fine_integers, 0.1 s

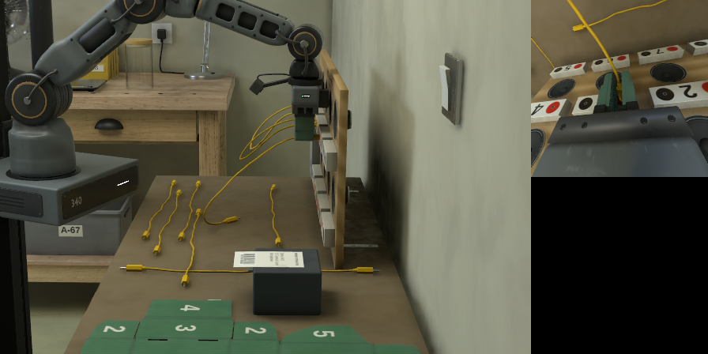R 600 167 206, 0 0 -100, -41 91 0, 11. Base. Camera 1282 -1488 568, -41 88 -25, 91 42 1
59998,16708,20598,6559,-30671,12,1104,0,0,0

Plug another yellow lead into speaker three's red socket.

60082,16740,20596,6567,-30734,-8,2196,7,0,0
